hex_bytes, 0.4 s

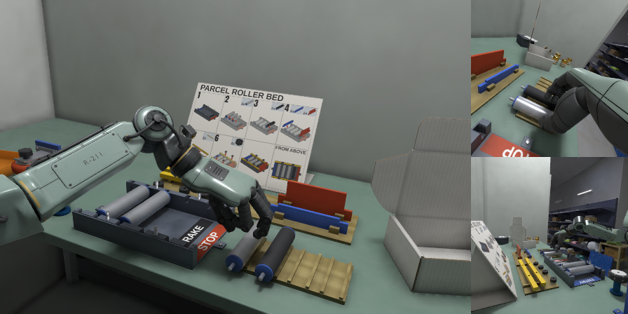R 39 390 650, 28 95 14, 89 -20 -40, 43, tips 20 25 148, 31 87 150, 8 87 150, -13 48 79. Camera 1283, 2 35 93, 100 -6 0

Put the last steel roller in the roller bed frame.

7FF7F7918800800800ACF8017FD8007F77DD8008007E2800800800814
